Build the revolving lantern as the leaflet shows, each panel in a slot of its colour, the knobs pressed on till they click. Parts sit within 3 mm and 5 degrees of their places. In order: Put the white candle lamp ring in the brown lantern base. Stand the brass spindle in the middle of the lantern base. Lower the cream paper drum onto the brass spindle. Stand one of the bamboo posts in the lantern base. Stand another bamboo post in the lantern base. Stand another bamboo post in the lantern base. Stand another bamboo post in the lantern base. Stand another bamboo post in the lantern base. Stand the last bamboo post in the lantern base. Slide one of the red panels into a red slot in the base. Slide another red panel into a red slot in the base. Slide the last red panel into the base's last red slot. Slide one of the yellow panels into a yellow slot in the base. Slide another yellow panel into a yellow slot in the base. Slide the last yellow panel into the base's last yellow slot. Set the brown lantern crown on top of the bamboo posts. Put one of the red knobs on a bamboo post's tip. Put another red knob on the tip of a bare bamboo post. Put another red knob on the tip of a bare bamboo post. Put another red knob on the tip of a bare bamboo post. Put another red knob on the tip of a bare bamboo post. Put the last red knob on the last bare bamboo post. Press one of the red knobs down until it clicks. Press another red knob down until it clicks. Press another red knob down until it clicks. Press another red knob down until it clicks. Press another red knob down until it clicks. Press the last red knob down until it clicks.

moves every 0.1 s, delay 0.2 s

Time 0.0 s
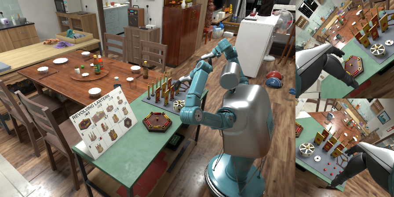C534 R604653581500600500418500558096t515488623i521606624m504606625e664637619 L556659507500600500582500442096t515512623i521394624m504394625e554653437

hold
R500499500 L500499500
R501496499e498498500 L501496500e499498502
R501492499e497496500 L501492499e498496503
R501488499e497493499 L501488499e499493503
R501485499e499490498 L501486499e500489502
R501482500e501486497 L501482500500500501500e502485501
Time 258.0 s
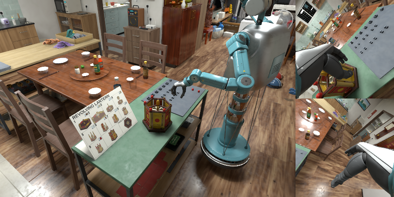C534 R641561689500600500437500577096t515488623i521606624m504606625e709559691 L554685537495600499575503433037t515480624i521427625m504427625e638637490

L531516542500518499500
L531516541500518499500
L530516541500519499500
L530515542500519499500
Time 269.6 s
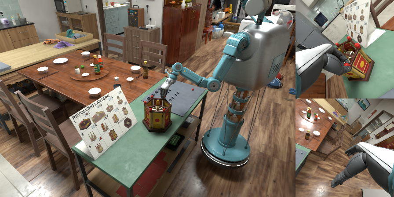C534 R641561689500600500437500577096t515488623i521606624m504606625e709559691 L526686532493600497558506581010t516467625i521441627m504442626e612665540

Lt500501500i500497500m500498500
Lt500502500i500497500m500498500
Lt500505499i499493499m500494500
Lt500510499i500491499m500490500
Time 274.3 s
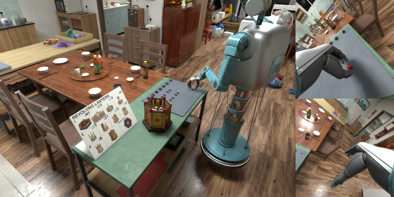C534 R641561689500600500437500577096t515488623i521606624m504606625e709559691 L602726631500600500590500457032t515476624i521430625m504427625e629671547

Lt500501500i500499500
hold
hold
Lt500493501i501504501m499505501
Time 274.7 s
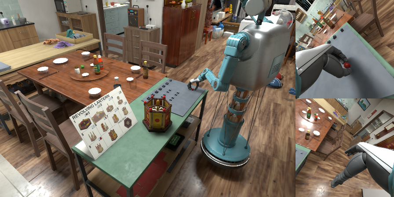C534 R641561689500600500437500577096t515488623i521606624m504606625e709559691 L602729631500600500590500457026t515472624i521432625m505430625e629671547

Lt500493501
Lt501492500m499505501
Lt501492499i500504500m500505500
Lt501493499i499504500m500505500
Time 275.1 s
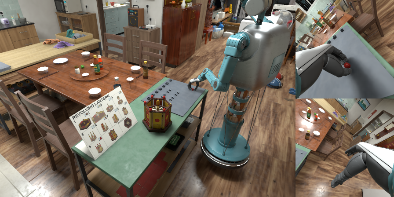C534 R641561689500600500437500577096t515488623i521606624m504606625e709559691 L602728631500600500590500457020t515469625i522434626m504435626e629671547

Lt500497500i499505500m501506500
Lt500497500i499505500m501506500
Lt500495499i500506499m501507499
Lt500492498i500507499m500508497
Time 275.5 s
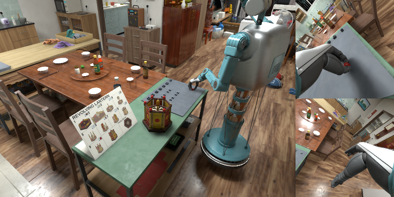C534 R641561689500600500437500577096t515488623i521606624m504606625e709559691 L602728631500600500590500457012t516466625i521438627m504440627e629671547

Lt499492498
Lt498492498i499505499
hold
L499499498
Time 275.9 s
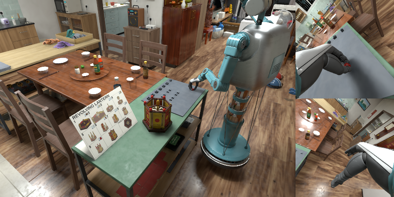C534 R641561689500600500437500577096t515488623i521606624m504606625e709559691 L602728631500600500590500457010t516466625i522440627m504442626e629671547

L496490493500499500500
L492479486
L484474473500498500500
L477475461500496501500
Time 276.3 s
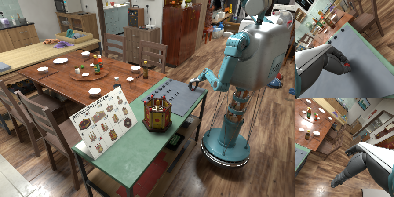C534 R641561689500600500437500577096t515488623i521606624m504606625e709559691 L601725629500600500591500458010t515466625i521441627m504442626e629670544

L474477456500496501500e484487459
L473479454500496501500e483483458
L473480454500496500500e484480457
L473481453500496500500e486476458
